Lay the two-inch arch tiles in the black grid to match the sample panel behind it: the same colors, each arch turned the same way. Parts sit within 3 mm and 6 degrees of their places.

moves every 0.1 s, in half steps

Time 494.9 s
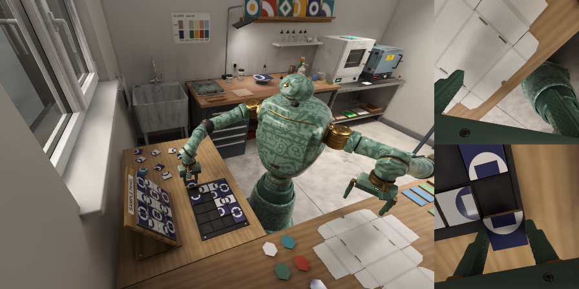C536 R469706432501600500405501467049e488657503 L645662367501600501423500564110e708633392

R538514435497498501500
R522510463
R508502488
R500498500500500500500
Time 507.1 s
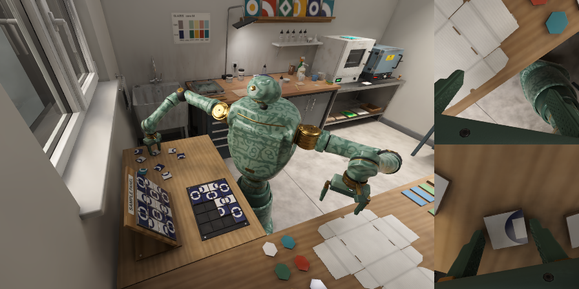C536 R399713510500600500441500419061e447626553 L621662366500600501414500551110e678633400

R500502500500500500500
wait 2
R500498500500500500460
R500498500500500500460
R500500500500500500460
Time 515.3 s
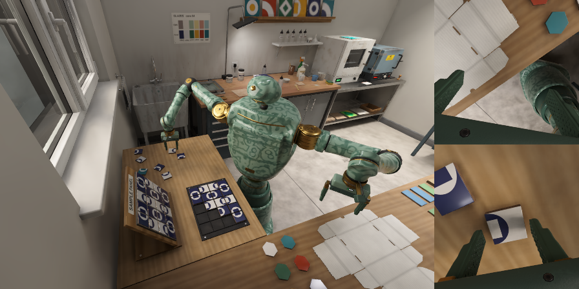C536 R426712516500600500401500486061e459614563 L621662366500600501414500551110e678633400

R501518498
R498508499
R500502500
hold
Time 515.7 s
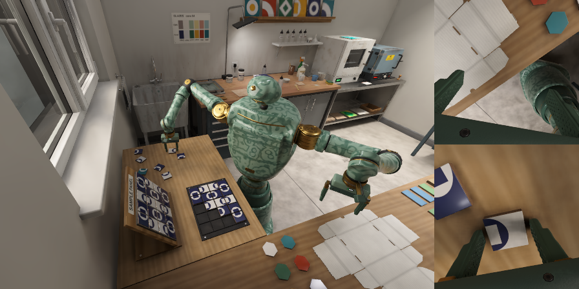C536 R426714516500600500401500485061e459615563 L621662366500600501414500551110e678633400

R502500501500500500460
R500500500500500500460
R500498500500500500460
R500498500500500500490
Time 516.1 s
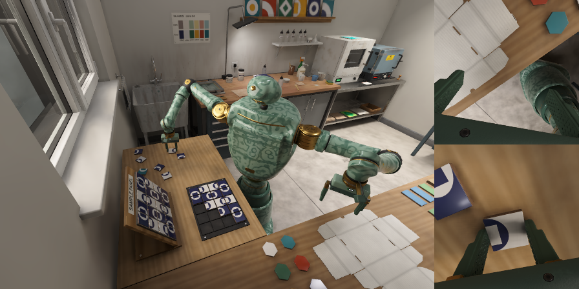C536 R426714516500600500401500485049e459615563 L621662366500600501414500551110e678633400

R502494501500500500490
R505474491500498500490
R511454474
R526460446500498500500
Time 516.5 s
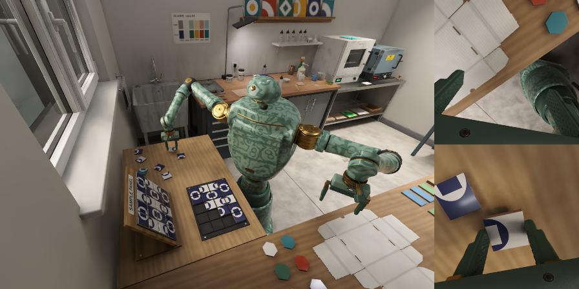C536 R428707512499600500401500484049e460613563 L621662366500600501414500551110e678633400

R539480421501496498500
R544494407501496498500e458536470
R546500402500496500500
R546500402499496502500
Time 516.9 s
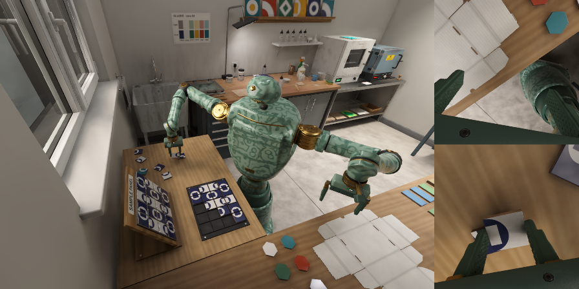C536 R438706491500600501402500481049e452619557 L621662366500600501414500551110e678633400

R548500402498496499500
R548500402498496499500
R546500402500496500500
R546500402500496500500
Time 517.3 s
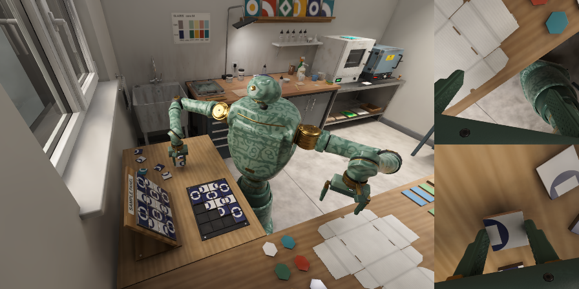C536 R448706470500600501403500478049e441637543 L621662366500600501414500551110e678633400

R546498402498496499500
R546498402499496502500e479578393
R548500402500494500500
R548498402500494500500
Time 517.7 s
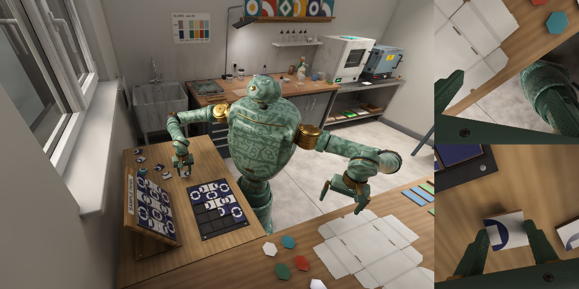C536 R458706449500600501403500474049e436654520 L621662366500600501414500551110e678633400

R548498402
R548500402497496501500
R545500404498494499500
R545498404498496499500
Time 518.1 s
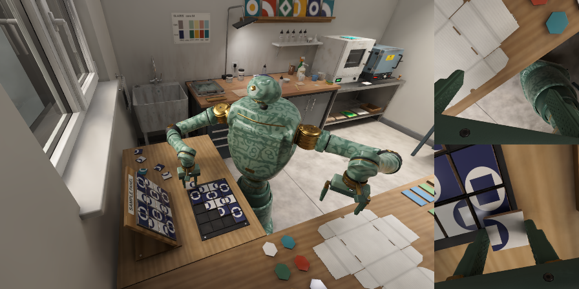C536 R468706427500600501404500471049e439661495 L621662366501600501414500551110e678633400

R548498402498496499500
R548500402497496501500
R545502406497496501500e548512407
R541508415498496499500e552516421
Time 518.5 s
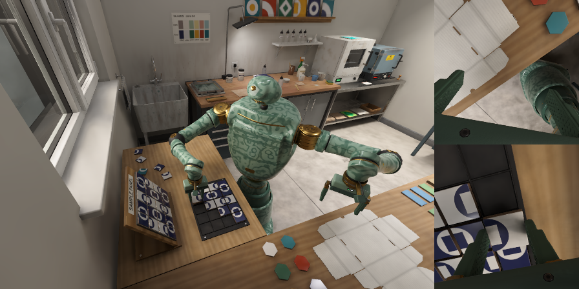C536 R479707406500600501405500468049e447663473 L621662366500600501414500551110e678633400

R536514430498496499500e548516437
R519512458
hold
hold
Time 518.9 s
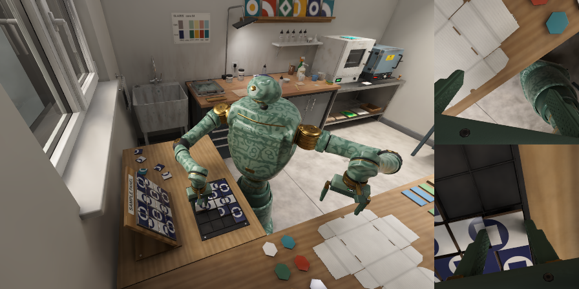C536 R482709398500600500406500467049e454665464 L621662366500600501414500551110e678633400

R499500504
hold
hold
R500510500
